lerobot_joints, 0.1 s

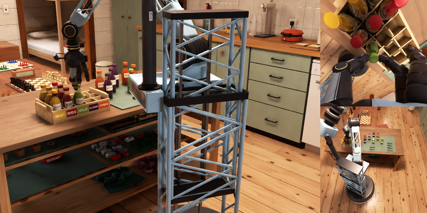R joints -29 32 24 114 -28 38 93, 475 434 969, 7 -3 -100, 93 -36 8, 22, tips 0 -24 175, 30 95 176, 0 22 177, -30 95 177. Torso joints 543. Base. Camera -1354 562 1464, 90 -28 -33, -30 -96 0
{"j1.pos": -28.9, "j2.pos": 32.2, "j3.pos": 24.0, "j4.pos": 114.1, "j5.pos": -27.9, "j6.pos": 37.7, "j7.pos": 93.1, "grip.pos": 15, "thumb_x.pos": 0.0, "thumb_y.pos": -23.9, "thumb_z.pos": 175.1, "index_x.pos": 30.3, "index_y.pos": 95.1, "index_z.pos": 176.0, "middle_x.pos": 0.0, "middle_y.pos": 21.8, "middle_z.pos": 177.3, "ring_x.pos": -30.3, "ring_y.pos": 94.9, "ring_z.pos": 176.6, "t1.pos": 543.3, "forward.pos": 0.0, "left.pos": 0.0, "turn_left.pos": 0.0}

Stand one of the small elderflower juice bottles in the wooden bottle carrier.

{"j1.pos": -29.0, "j2.pos": 32.3, "j3.pos": 23.8, "j4.pos": 114.2, "j5.pos": -28.0, "j6.pos": 37.5, "j7.pos": 93.2, "grip.pos": 5, "thumb_x.pos": 0.0, "thumb_y.pos": -8.9, "thumb_z.pos": 169.2, "index_x.pos": 30.3, "index_y.pos": 95.0, "index_z.pos": 176.0, "middle_x.pos": 0.0, "middle_y.pos": -1.4, "middle_z.pos": 168.1, "ring_x.pos": -30.3, "ring_y.pos": 94.8, "ring_z.pos": 176.6, "t1.pos": 543.4, "forward.pos": 0.1, "left.pos": 0.0, "turn_left.pos": 0.0}
